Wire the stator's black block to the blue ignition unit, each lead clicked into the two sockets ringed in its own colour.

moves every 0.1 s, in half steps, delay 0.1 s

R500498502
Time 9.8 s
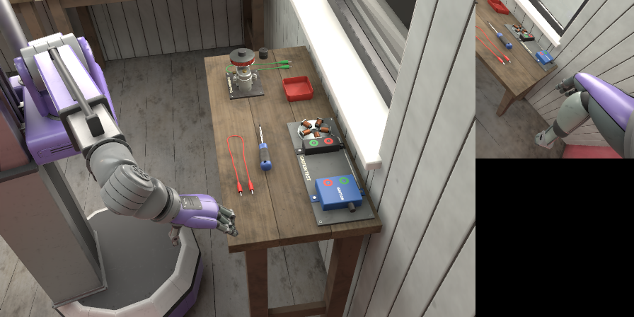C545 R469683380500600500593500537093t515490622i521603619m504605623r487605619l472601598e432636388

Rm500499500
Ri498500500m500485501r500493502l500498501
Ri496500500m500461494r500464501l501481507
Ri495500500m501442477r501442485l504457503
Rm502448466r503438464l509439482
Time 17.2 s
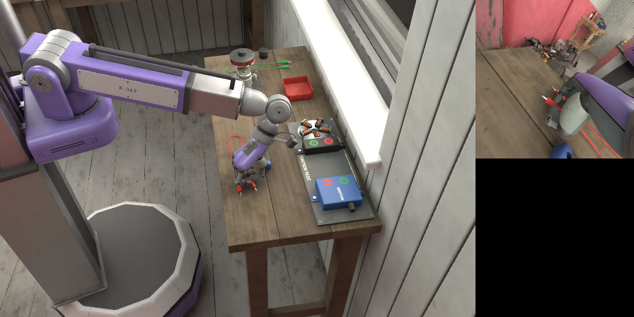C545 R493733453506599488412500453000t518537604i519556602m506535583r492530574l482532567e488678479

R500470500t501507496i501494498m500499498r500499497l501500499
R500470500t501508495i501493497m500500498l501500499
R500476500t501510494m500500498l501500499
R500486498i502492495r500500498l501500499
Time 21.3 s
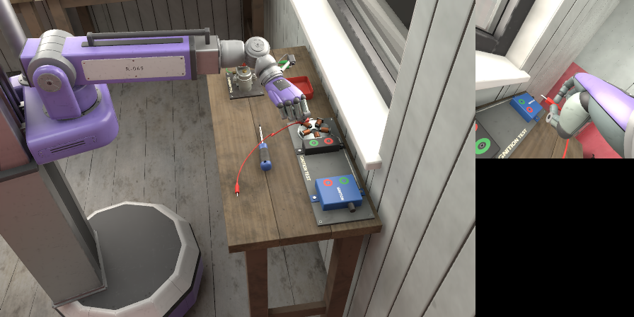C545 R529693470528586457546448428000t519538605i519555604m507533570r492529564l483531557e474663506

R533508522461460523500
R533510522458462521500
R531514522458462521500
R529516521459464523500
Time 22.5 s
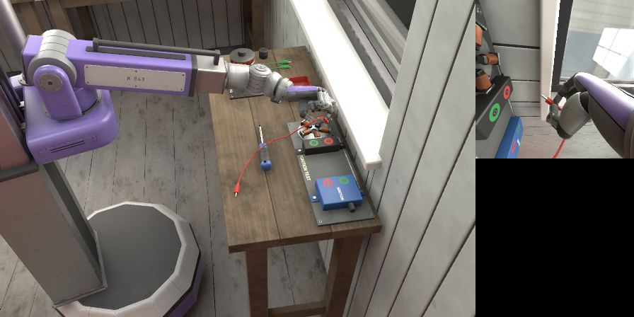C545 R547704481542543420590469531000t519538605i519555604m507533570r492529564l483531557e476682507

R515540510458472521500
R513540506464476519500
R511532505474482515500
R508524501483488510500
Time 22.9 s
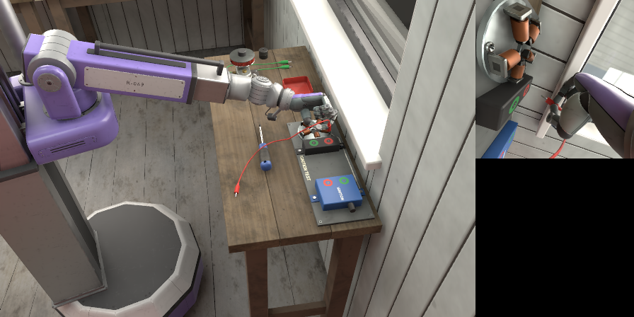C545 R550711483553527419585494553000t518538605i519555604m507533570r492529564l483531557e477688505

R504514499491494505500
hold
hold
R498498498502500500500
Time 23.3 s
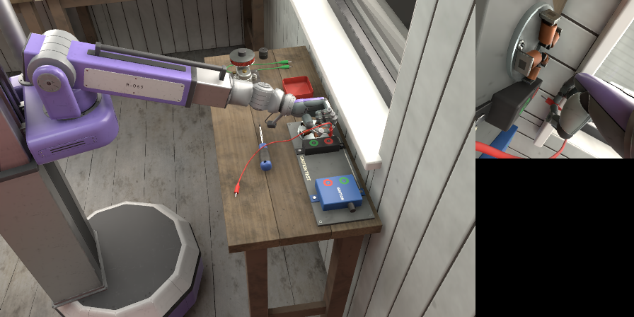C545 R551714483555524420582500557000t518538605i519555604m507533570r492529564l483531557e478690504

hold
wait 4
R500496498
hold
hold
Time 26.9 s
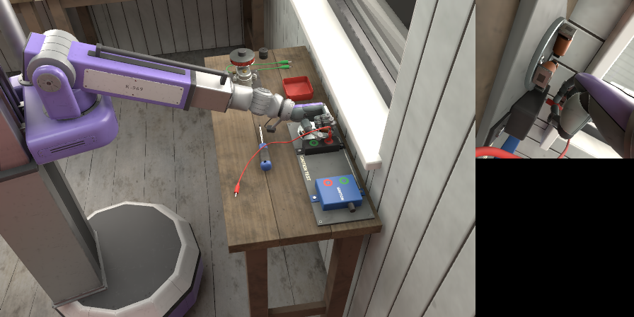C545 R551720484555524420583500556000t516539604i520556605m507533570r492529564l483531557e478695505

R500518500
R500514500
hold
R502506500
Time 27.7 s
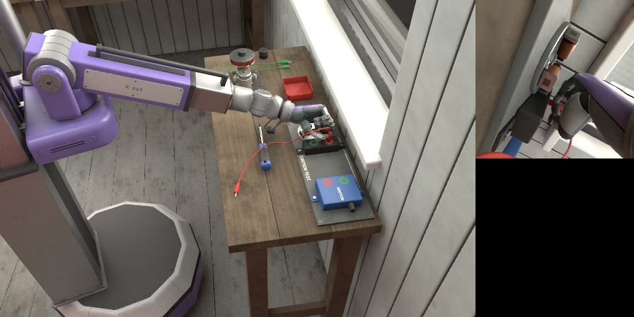C545 R551721484555524420583500557000t516539604i520556605m507533570r492529564l483531557e478696505

R500496500
R500500500t505523477i503483488
R500502500
hold
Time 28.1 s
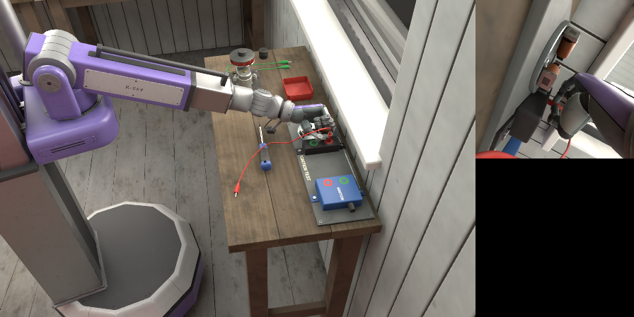C545 R551721484555524420582500557000t516539604i520556605m507533570r492529564l483531557e478696505

R500502500
hold
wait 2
R500504500t504514489i502491495
Rt500501500i500501500r500500499l500500499
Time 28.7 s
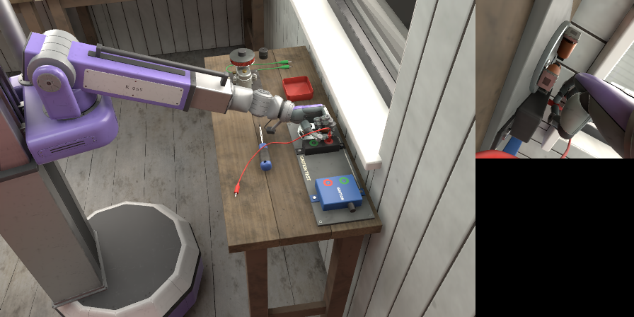C545 R551721484555524420582500557000t516539604i519556605m507532570r492529564l483531557e478696505

Rt500499500r500500501l500500501
R500502500r500500501l500500501
Rt500499499i499501500r500500501l500500501
R500498500t500498500r500500499
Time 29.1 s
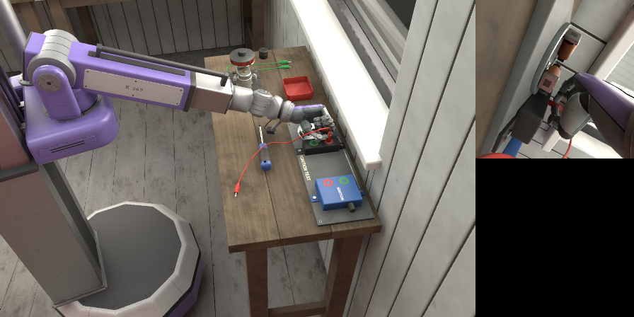C545 R551721484555524420582500557000t516537605i519557605m507532570r492529565l482530558e478696505

R493496507t500495500i499505501m500500501r499500500
R486490518t501490500i498510501m500500503r500500504l501500505
R481472525t502492501m500502511r499501509
R481452527504500499500t501496500i499505500m500501507l500501509
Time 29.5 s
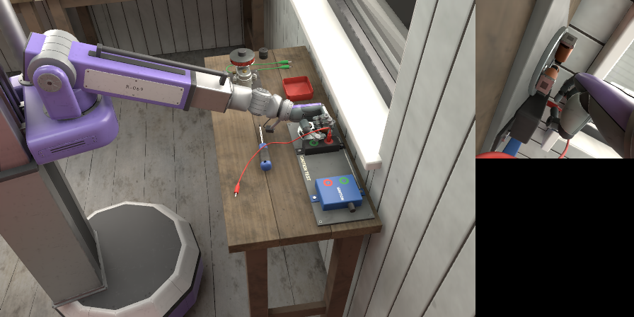C545 R549720487555524420582500557003t516530604i518564606m507532572r492529567l482530560e476694508

R481438527517508492500m500503511r499501506l500501506
R480436531534516484500t500501499i500499499m500502507r500502504
R473442544544522478500m499502507r500501503l500501502
R467448557550522478500r500501503l500501502
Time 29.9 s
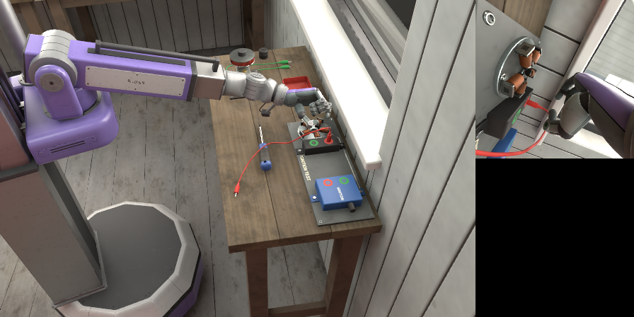C545 R545709493551533421586485549008t517528604i518567605m507535584r492531576l482531567e472684514

R462456569552520479500l500501504
R461462577554518481500m500501501
R460468584554520483500
R461474588555520485500
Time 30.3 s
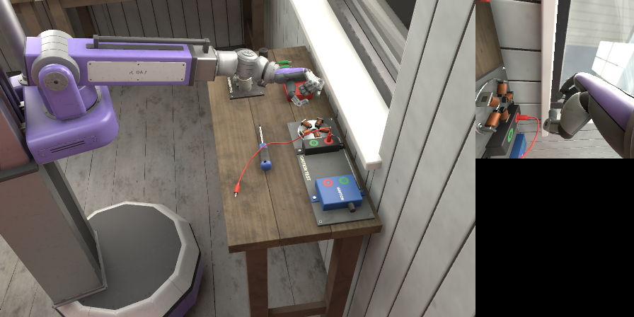C545 R538701508547554430587458526007t517529604i518567605m506536586r491531578l482532570e466675527

R461480592555520487500
R462484596555520489500
R464492599555522491500
R468496601556522493500
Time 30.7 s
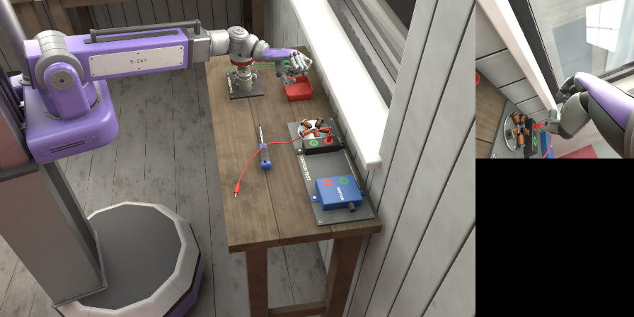C545 R530698528544574449584446494008t517529604i518567605m506536586r491531579l482532570e461669543

R471502603554524495500
R473508606552528499500
R475514608551530502500
R480520609549532506500
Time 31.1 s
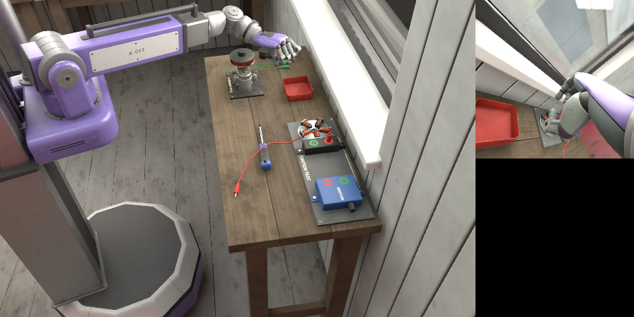C545 R524699548540586470579450463008t517529604i518567605m506536586r491531579l482532570e460666556

R484526613547536508500
R488534614544540511500
R490544614540544513500
R494550610534546514500
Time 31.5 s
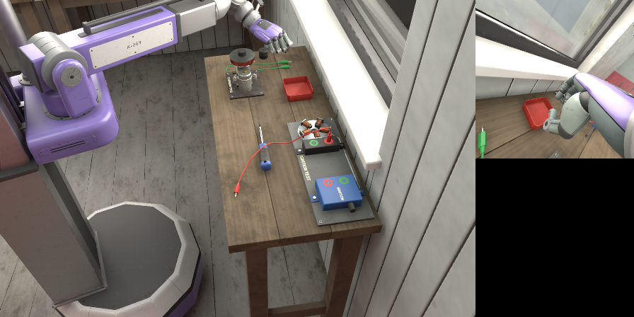C545 R520706576530595493564474428008t517529604i518567605m506536586r491531579l482532570e467664583

R499558601528548517500
R503564590522548517500
R507564568516542516500
R506556546510536515500
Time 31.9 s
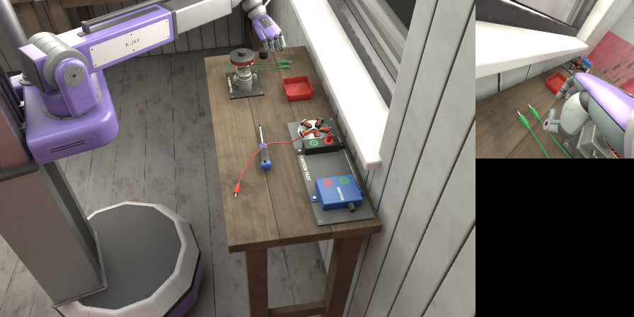C545 R519719596520598502537495407008t517529604i518567605m506536586r491531579l482532570e480670603

R505540522505526511500
R503528508503516508500
R500516500501508504500
hold
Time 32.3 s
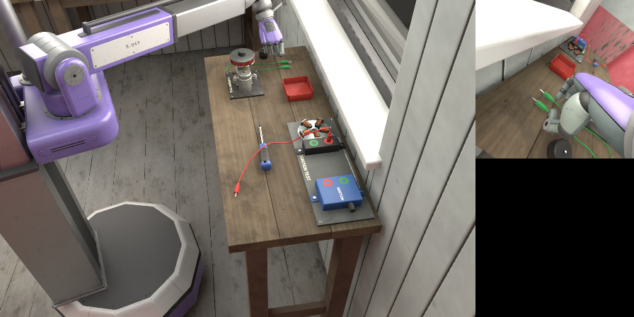C545 R520727601514599503521500402008t517529604i518567605m506536586r491531579l482532570e486675609

hold
hold
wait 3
R512510496502498500500t500503500i500497500
R524524497t501505498i501495498m500500499r500500498l500500499
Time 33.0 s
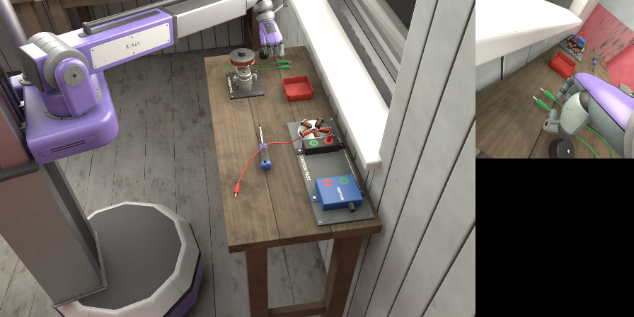C545 R521728601514599503521500402007t517529604i518566605m506536586r491531579l482532570e487675608

R520532497500498500500t500501500i500499500m500500501r500500499l500500501
R508528497t500501499i500498499m500500501l500500501
R501522496t501507498i502492497m500499497r500499497l501500498
R499514496t500499500i500500501m500501500r499500500l500501501
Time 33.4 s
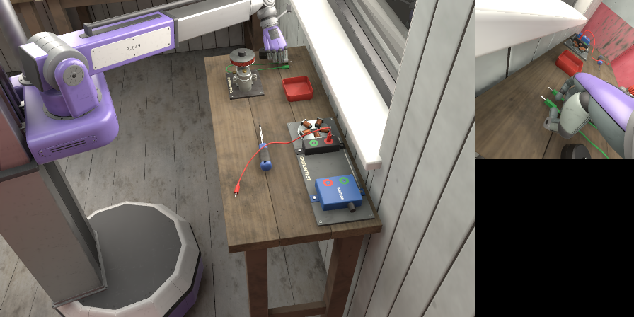C545 R524734601513599503522500402003t517532603i518564604m506536587r491531578l482532570e489680608

R500506498t500498501m500500501r500500501
Rr500500501
Rm500500501
hold
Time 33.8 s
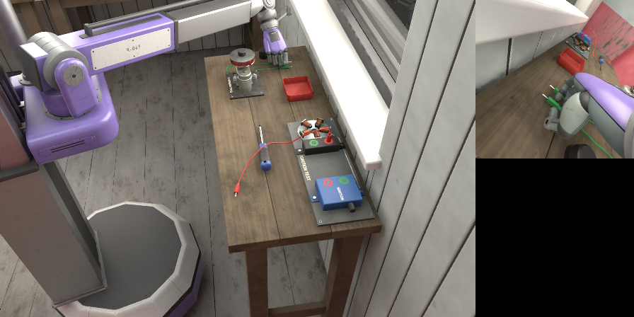C545 R524736601513599503522500402004t518531604i518564605m506536587r491531578l481533571e489682608

hold
hold
R498500498
R496502499
hold
hold
Ri500501500
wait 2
Rt500503501i500497500
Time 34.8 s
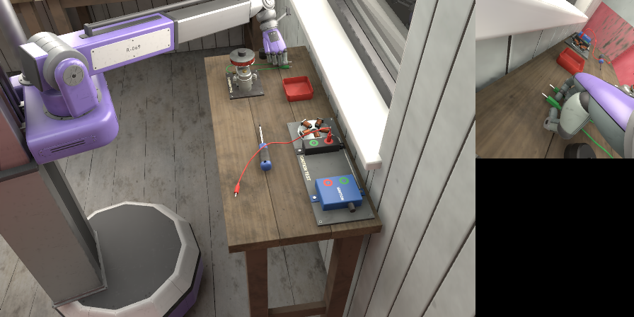C545 R523736601514599503522500402004t518531604i518564604m506536587r491531578l481533571e489682609

Rt500505500i500496499
Ri500496499
Ri501496499
Rt500502500i501496499
Rt500501499m500500499r500500499l501500500
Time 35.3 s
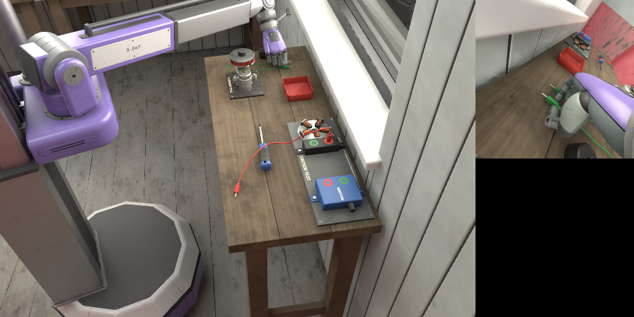C545 R523736601513599503522500402000t518536604i519560604m506536587r491531578l481533571e489682608

R499494496t500501498m500499498r500499497l501499498
R499488496t500504498i500496498m500499497
R500482498m500499497r500499496l501499498
R498480498t500504499i500496498m500499497l501500498
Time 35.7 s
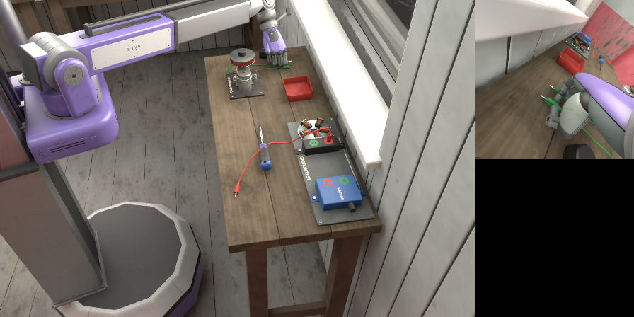C545 R523735601513599503522500402000t518536603i519557603m506536585r491531577l482532569e489681608

R498478498t501505498i501496498r500500497
R500474498t501506497i501495498m500499498r500500497l501500498
R500470498t501507496m500499498r500500497
R500468498t501508496i501494497m500499498
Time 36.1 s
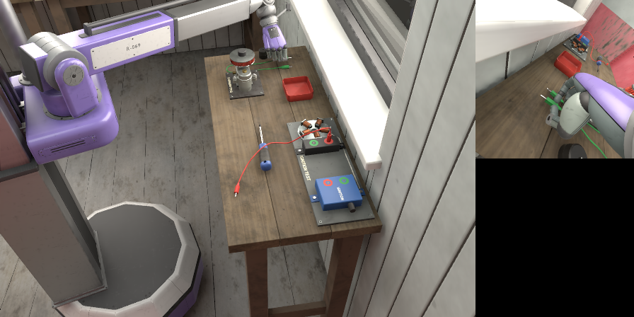C545 R523730601513599503522500402000t518537604i519556603m506534582r492530574l482531566e489677608

R500472498t501509495m500500498r500499497l501500499
Rt501510494i501493496m500500498
Ri501492496l501500499
Rt501511493m500500498r500500498
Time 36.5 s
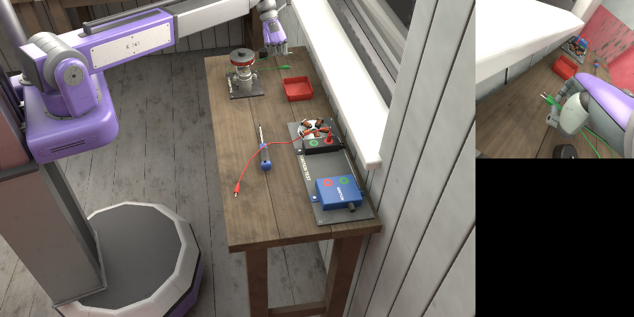C545 R523726601513599503522500402000t518537604i519556603m507534580r492530572l482531564e489674608

Rt501512493i502491495r500500498l501500499
hold
Rt501513491i502490494m500499498r500500497l501500499
Rt501512492i501491495m500499496r500499496l501500497
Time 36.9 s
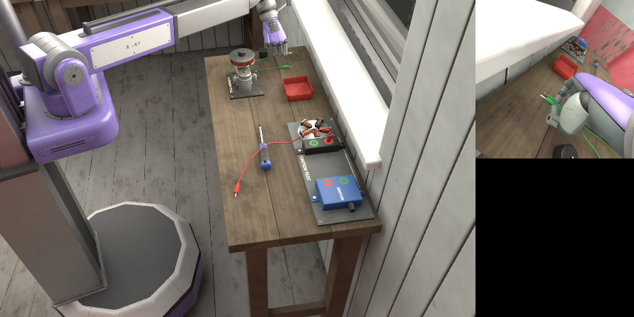C545 R523726601513599503522500402000t518538605i520556603m507534578r492530571l483531563e489674608

Rm500499496r500499496l501500497
Rm500499496r500499496l501500497
Rm500499496r500500496l501500497
hold
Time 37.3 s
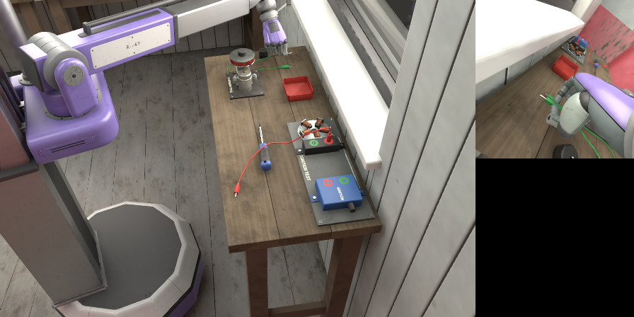C545 R523726601513599503522500402000t518538605i519556604m507532572r492529566l483531558e489674608

hold
R503470496504500498500i502492495m500500498r499500497
R511438491505500495500
R516406484507498491500
R519386477509498491500
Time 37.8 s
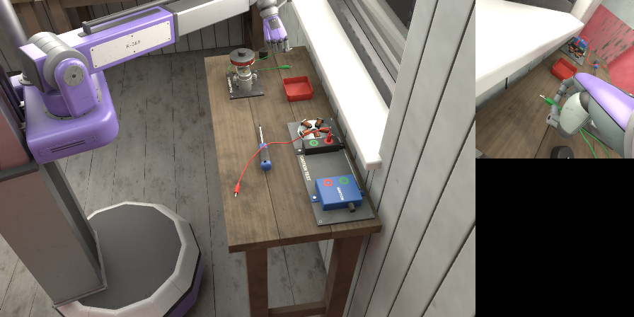C545 R525719600516599505522502402000t518538605i522556603m507532570r492528564l483531557e489664605

R518372467507498491500
R515366458503498494500t503513490i499491494
R507368445499496496500
R499372432496494499500t503515489i500489493
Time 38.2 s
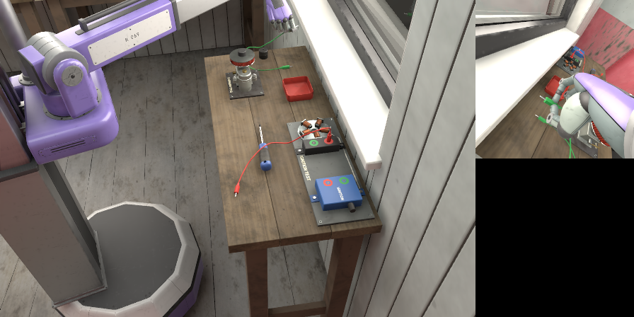C545 R529693593521597509524504403000t518538605i521556603m507532570r492528564l483531557e489642597

R485384417492494503500t502517487i502487492
R476396404489494505500t502519485i503486490
R466414391487496508500t503521483i504484488
R459428382487496510500t503523481i504482486
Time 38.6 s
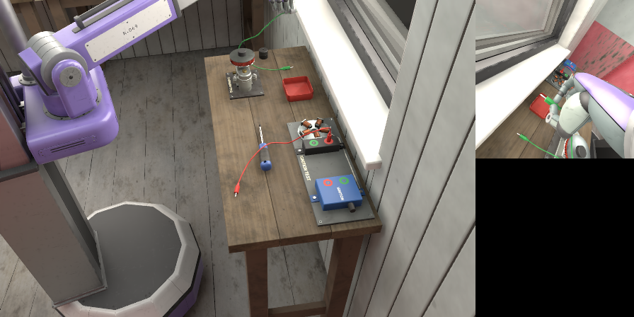C545 R525670576518598505528500404000t519538604i520556603m507532570r492528564l483531557e485624581

R454446377489498511500
R450458373489502509500i504483487
R449472367491506507500
R451484365493508507500
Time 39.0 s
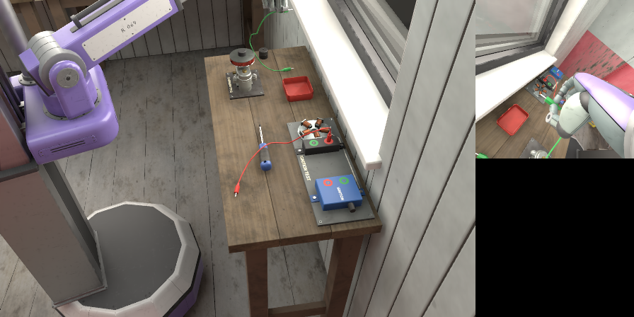C545 R515659551511599498529495404000t519538605i519556603m507532570r492528564l483531557e477617561

R454496363495510505500
R460508358494514503500
R470520359496516501500
R478528358496516499500
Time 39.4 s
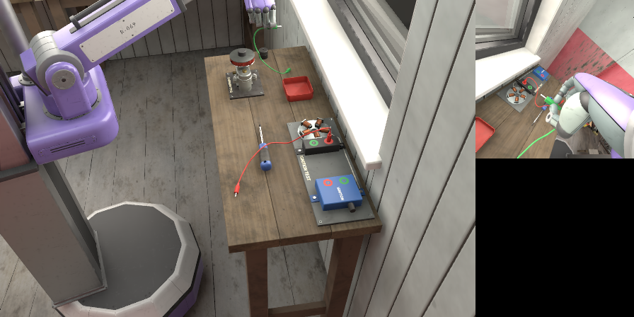C545 R507659527509599495523493403000t519538605i519556603m507532570r492528564l483531557e471618545

R490538362496514497500
R505548366495510493500
R524556370493500491500
R537560376489490491500
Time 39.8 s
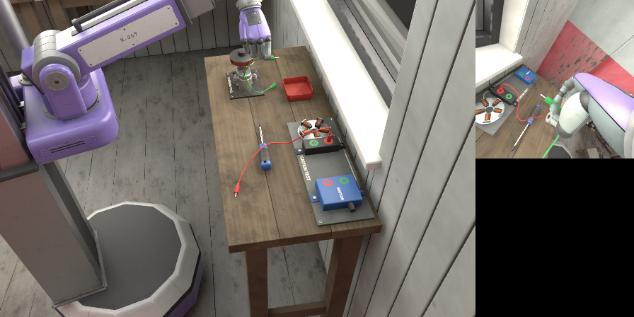C545 R506668496511599492513490401000t519539605i519556603m507532570r492528564l483531557e469629517

R552564387483476492500
R562568397477462493500
R566562415471452498500
R564556431468446500500
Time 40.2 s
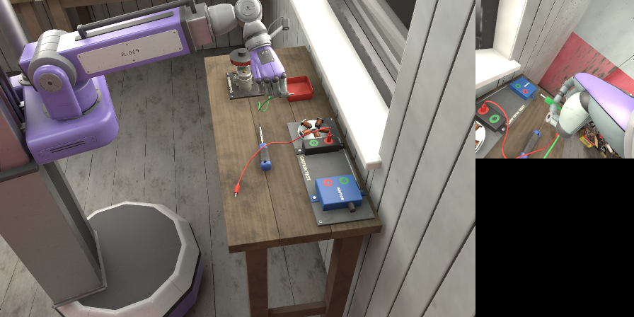C545 R517681473518597483532478408000t519539605i519556603m507532570r492528564l483531557e471643502

R558548446466444502500
R553544455464444505500
R548538466463446507500
R545534470461446509500
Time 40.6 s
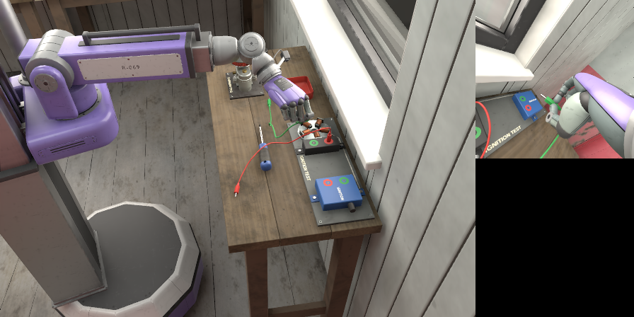C545 R529690462523592468564461434000t519539605i519556603m507532570r492528564l483531557e471655492

R541532475461448509500t502522480i504483488
R539530477459450509500
R536530479459450509500
R534530482457452508500
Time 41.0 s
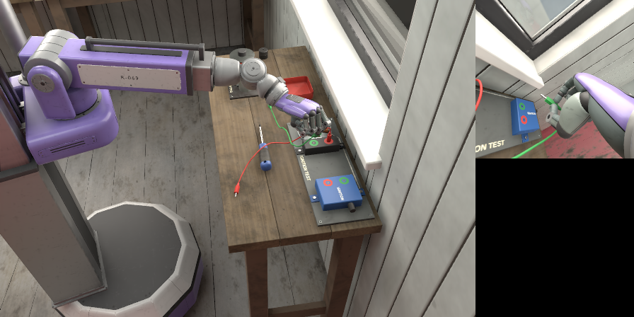C545 R537696456531582453584453474000t519539605i519556603m507532570r492528564l483531557e472664484

R532528482457452508500
R530528484455454508500
R528526484454454506500
R527526487454454506500
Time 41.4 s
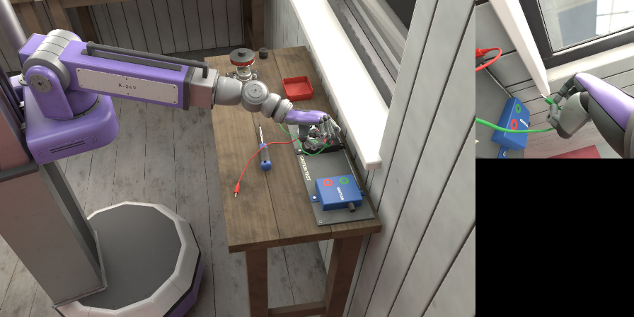C545 R544701452544568441589457517000t519539605i519556604m507532570r492528564l483531557e473673476

R524528485452456504500
R524528485452456502500
R524530485452456500500t502522483i505480483
R524528485452458500500
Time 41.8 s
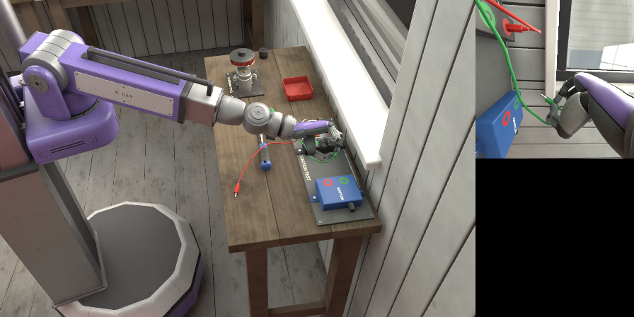C545 R550705448561548437578473556000t519539605i519556604m507532570r492528564l483531557e475680467

R522530485453460498500
R521530487459464497500
R517530488467472498500
R513524490478480499500
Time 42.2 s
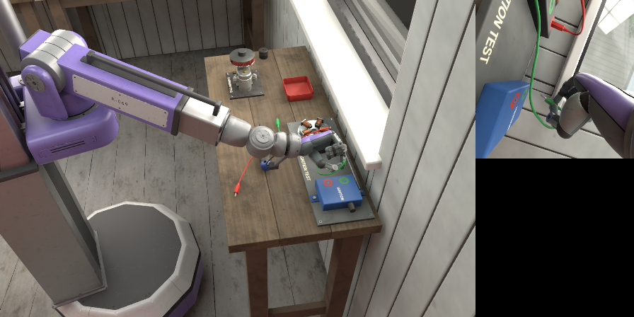C545 R555711446578528444560494580000t519538605i519555603m507532570r492528564l483531557e478688457

R507514495488488500500
hold
hold
hold
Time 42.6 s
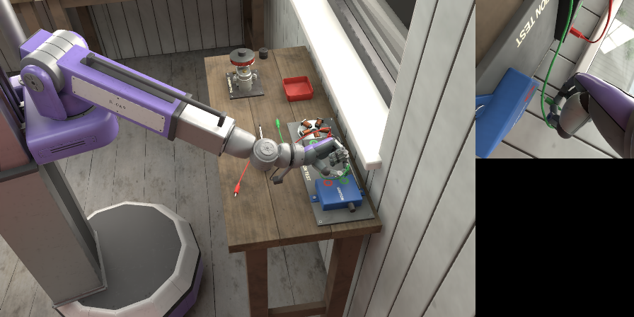C545 R557713445582524448554500584000t519538605i519555603m507532570r492528564l483531557e479690455

hold
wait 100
R498506498
R496512499
R496512499
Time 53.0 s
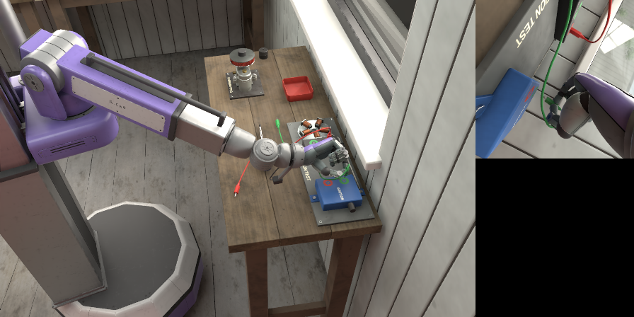C545 R557714445582524448554500584000t519538605i519555603m507532570r492528564l483531557e479691455

R498508500
R500506502
R498506502
R498506502
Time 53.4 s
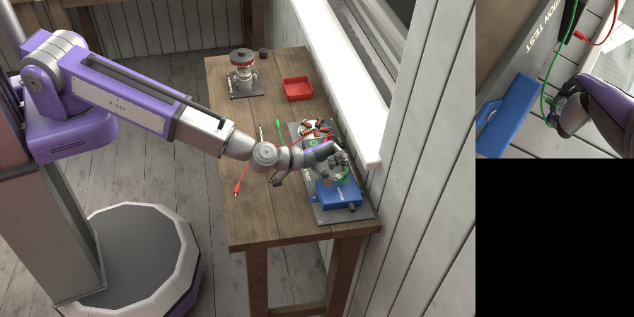C545 R557716445582524448554500584000t519538605i519555603m507532570r492528564l483531557e479693455

R498504502
R499506504
R499506506
hold
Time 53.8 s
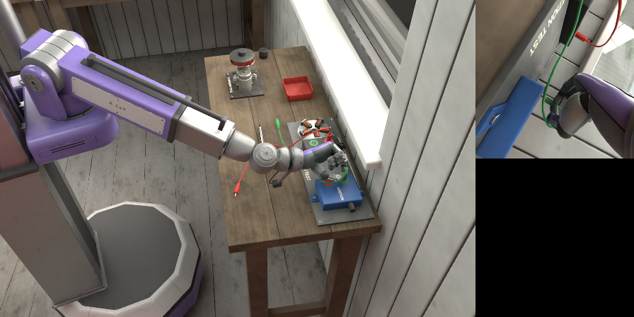C545 R557718445582524448554500584000t518538605i519555604m507532570r492528564l483531557e479694455

R499502504
hold
hold
hold
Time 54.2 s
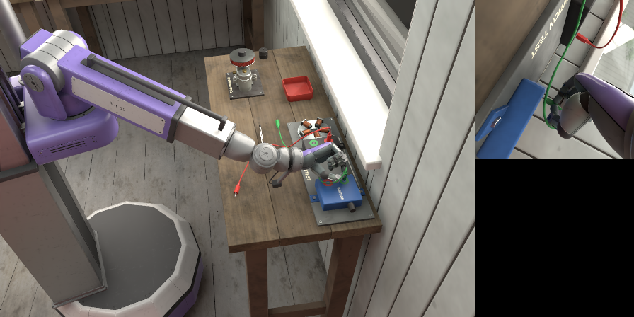C545 R557718446582524448554500584000t517538605i519555604m507532570r492528564l483531557e479694456

hold
hold
hold
hold
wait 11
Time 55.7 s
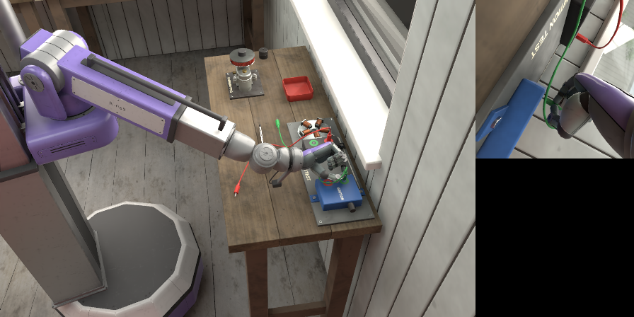C545 R557718446582524448554500584000t517538605i519556604m507532570r492528564l483531557e479694456

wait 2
R498506502
R498510502
R498514502
R498514502
R500516502
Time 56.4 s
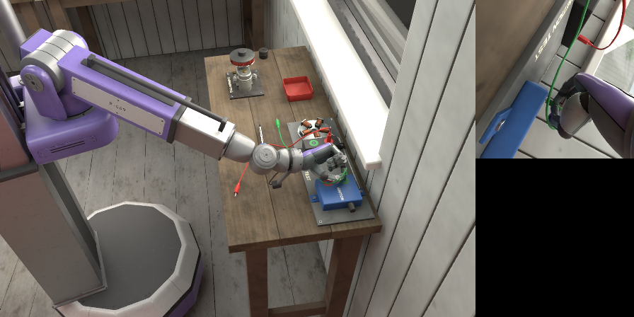C545 R556719446582524448554500584000t516539605i519556604m507532570r492528564l483531557e479695456

R500518502
hold
R500508500
R500502500
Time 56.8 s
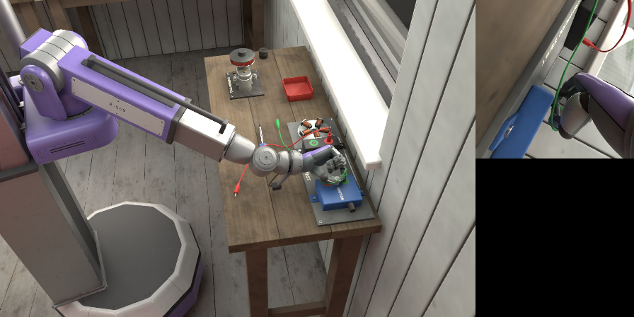C545 R556721446582524448554500584000t515539605i519556604m507532570r492528564l483531557e479697456

R500498500
R500494500
R500492500
hold
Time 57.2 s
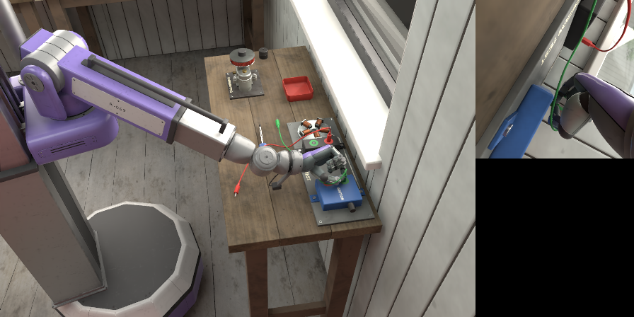C545 R557721446582524448554500584000t516539605i519556604m507532570r492528564l483531557e479696456

hold
R498498502
R498502502
hold
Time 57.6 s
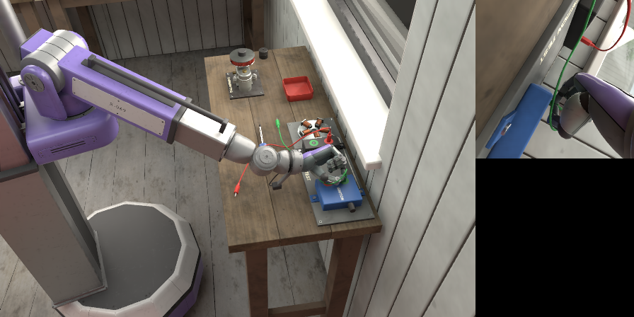C545 R557721446582524448554500584000t516538605i519555604m507532570r492528564l483531557e479696456

hold
hold
hold
R498500500
hold
